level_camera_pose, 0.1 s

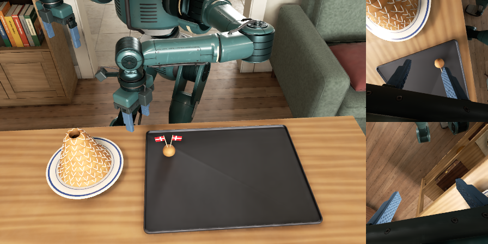R -394 563 924, 0 100 0, 86 0 -52, 110. L -124 619 607, -1 100 -1, 50 1 87, 62. Base. Camera 802, 0 72 69, 100 0 0
R402641481500600500586500448110 L469655402499600499550501587062 B500500500

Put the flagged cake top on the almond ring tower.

R401641481500600500586500448110 L480662406499600499539501592062
